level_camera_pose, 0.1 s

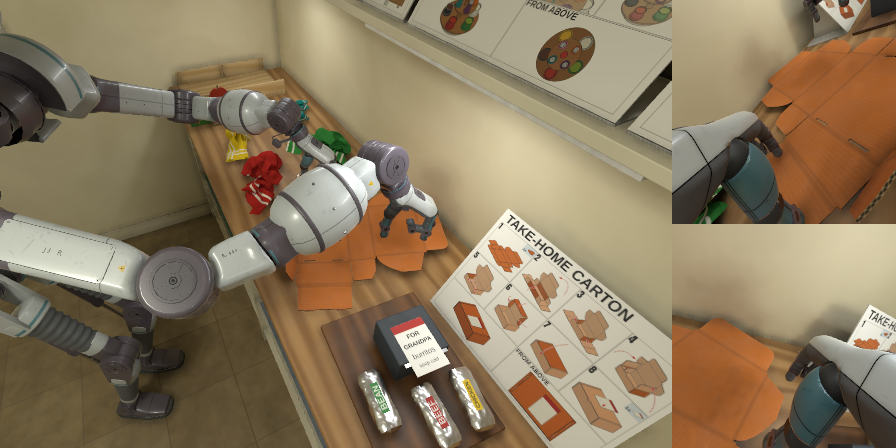R 188 668 643, -13 99 -1, 99 13 4, 57, tips 22 5 153, 21 110 154, 8 55 93. L -40 777 990, 0 100 0, -98 0 17, 56, tips 21 -6 154, 21 -110 154, 9 -54 93. Base. Camera 1659, 1 70 71, 100 -2 0
R547667411487599499599513504057t500500500i500500500m500500500 L490694497500600500402500517056t500500500i500500500m500500500 B500500500

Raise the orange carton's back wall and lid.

R554675410482598499598518504056 L490700497501600500401501516057t508501501i500499500m499500500
